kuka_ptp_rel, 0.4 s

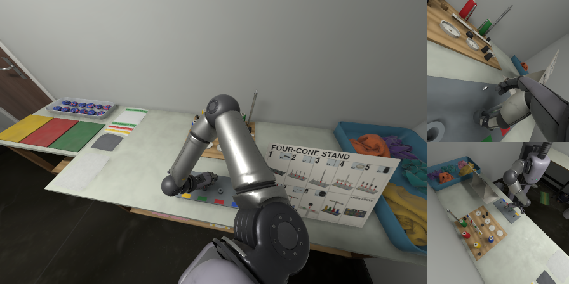R joints 111 33 32 123 88 92 8, 325 -240 51, -6 -22 -97, -27 -94 23, 58, tips 12 4 104, 19 75 105, 5 74 105, -8 34 55. Torso joints 764. Base. Head -45 49. Camera 106 -57 654, 46 -47 -75, -71 -70 0

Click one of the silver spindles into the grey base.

PTP_REL {A1 -3.55, A2 -1.45, A3 -0.56, A4 -2.78, A5 -1.49, A6 -1.78, A7 0.56}
GRIP(58.8)
